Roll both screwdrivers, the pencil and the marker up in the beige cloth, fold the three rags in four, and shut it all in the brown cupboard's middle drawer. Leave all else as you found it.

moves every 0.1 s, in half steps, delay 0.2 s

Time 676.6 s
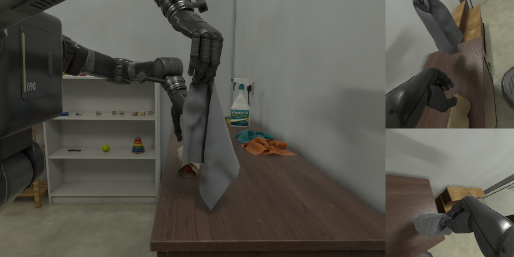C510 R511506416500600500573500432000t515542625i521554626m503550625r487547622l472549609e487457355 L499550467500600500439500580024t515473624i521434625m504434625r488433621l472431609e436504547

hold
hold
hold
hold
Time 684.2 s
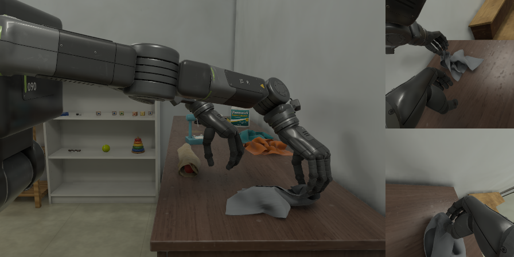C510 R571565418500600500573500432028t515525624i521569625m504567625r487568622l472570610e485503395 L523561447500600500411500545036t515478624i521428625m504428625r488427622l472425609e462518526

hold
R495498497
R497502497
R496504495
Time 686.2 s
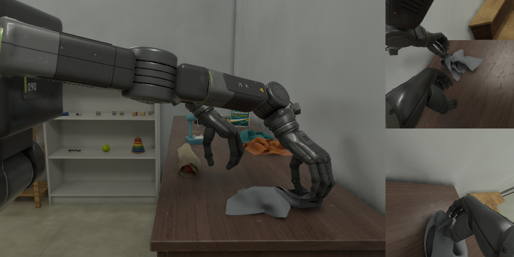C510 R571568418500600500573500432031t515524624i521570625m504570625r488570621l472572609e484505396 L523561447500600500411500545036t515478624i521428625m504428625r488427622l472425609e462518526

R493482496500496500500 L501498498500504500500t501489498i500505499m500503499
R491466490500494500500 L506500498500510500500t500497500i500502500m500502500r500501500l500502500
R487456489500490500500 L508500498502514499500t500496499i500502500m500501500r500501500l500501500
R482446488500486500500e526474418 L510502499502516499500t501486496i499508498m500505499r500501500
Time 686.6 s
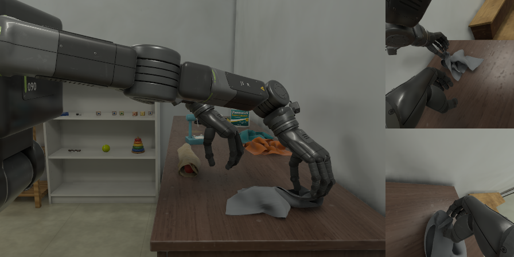C510 R571566418500600500574500433037t515521624i521573625m504573625r488573621l472575609e488502387 L524561447500600500411500546025t515472624i521432625m504431625r488431622l472429609e462518526

R476448488500482500500 L508502500500518500500t500499500i500501500m500501500
R470462484500476500500 L508502498500520500500t501491498i500505499m500503499
R467476480500468500500 L508500498500518500500t499510503i500496502m500499501
R463490479501464502500 L507498496499518498500t499508502i500497501
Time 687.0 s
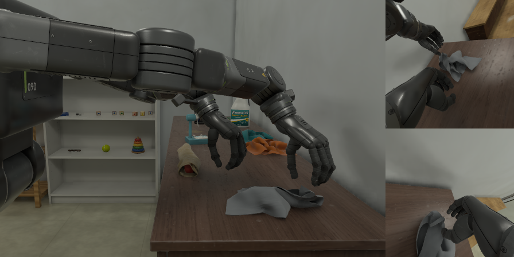C510 R567556415501600500581499442038t515520624i521573625m504574625r488574621l472576609e493497371 L526562447500600500418500557017t516466623i521435625m504434625r488432622l472430609e462517526

R463494479502464501500 L507498496499516498500
R461494480502464501500 L507500496500516500500i500499500
R461492480500464500500 L505500496500516500500
R463492479500464500500e490488430 L505500496500518500500
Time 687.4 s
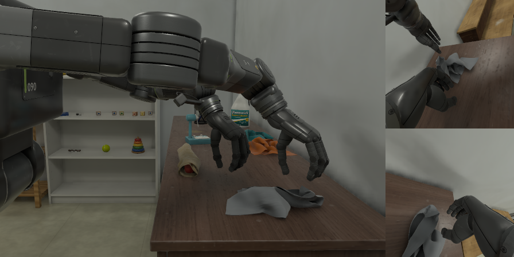C510 R561555412500600500592500460038t515520624i521573625m504574625r488574621l472576609e494496354 L528562446501600500424500565025t515473624i521433626m504433625r488432622l472430609e463517526

R463494479500464500500e490488434 L505500496500518500500
R462494478500464500500e489490439 L505500496500516500500
R461496480501464502500 L505502496500516500500
R462496482501466502500 L507500496500516500500
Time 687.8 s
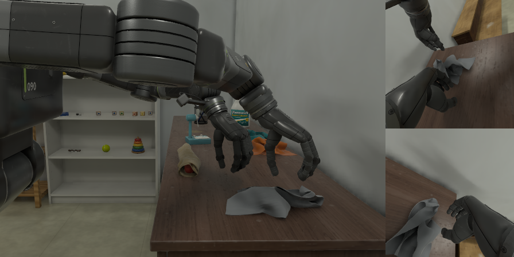C510 R554554408501600500599499484038t515520624i521573625m504574625r488574621l472576609e492494340 L529563446500600500432500574026t515474625i521433626m504433625r488432622l472430609e464516525

R461500486500466500500 L507500496500516500500
R460506491500466500500 L507500496500516500500
R459512495500464500500 L507502496500514500500
R458514499501464502500 L507502496500514500500
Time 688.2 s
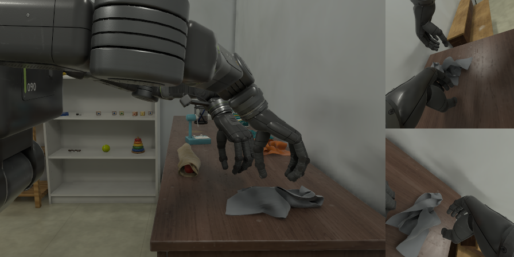C510 R547554405501600500600499507038t515520624i521573625m504574625r488574621l472576609e489494330 L531563445500600500441500581026t515474625i521433626m504433625r488432622l472430609e466516523

R457516502500464500500e484504467 L507502494500514500500
R457516502500464500500e485500471 L507502494500514500500
R456516500500464500500 L507502494499514498500
R458514499501464502500 L507504496500514500500
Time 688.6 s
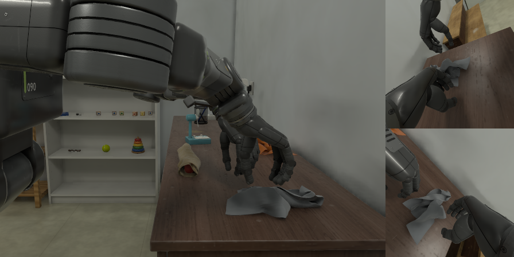C510 R538557405501600500594500533038t515520624i521574625m504574625r488574621l472576609e486495324 L533564444500600500450500586026t515474625i521433626m504433625r488432622l472430609e467517521

R458514499500466500500 L507504496502514499500
R463512500502468499500 L507502496502514499500
R465512502502472499500 L505500495500512500500
R475508499501480502500 L503500497500508500500
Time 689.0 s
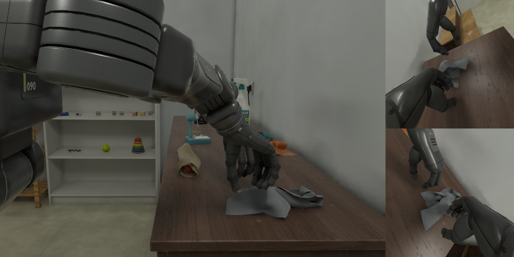C510 R531560405500600500585500552038t515520624i521573625m504574625r488574621l472576609e483496319 L534565444500600500457500590026t515474625i521433626m504433625r488432622l472430609e469517518

R482504501500486500500
R492500500500494500500 L500500500500502500500
L498498501
hold
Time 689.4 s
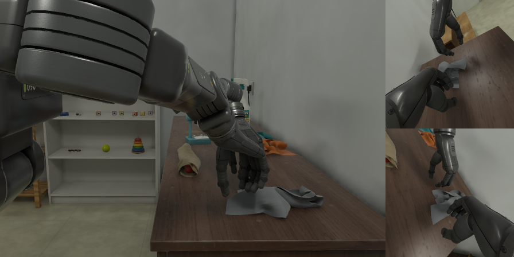C510 R527562405500600500578499563038t515520624i521574625m504574625r488574621l472576609e482496317 L535566443500600501462499592026t515474625i521433626m504433625r488432622l472430609e470517517

hold
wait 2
R498500501
hold
hold
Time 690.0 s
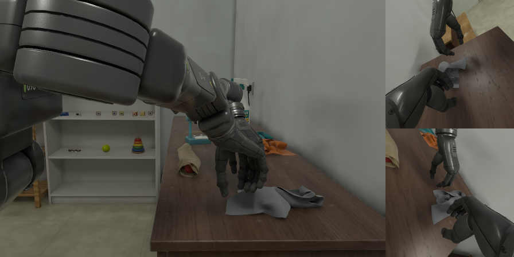C510 R527562405500600500578500563038t515520624i521574625m504574625r488574621l472576609e482496317 L535566443500600500462500593026t515474625i521433626m504433625r488432622l472430609e470517517

hold
L499498498499502496500t500498500i500501500r500502500l500502500
L501500496500504492500t501494499i500503500m500502500
L502500491498508486500t500499500i500501500m500501500
L505502488499512482500i500501500m500501500
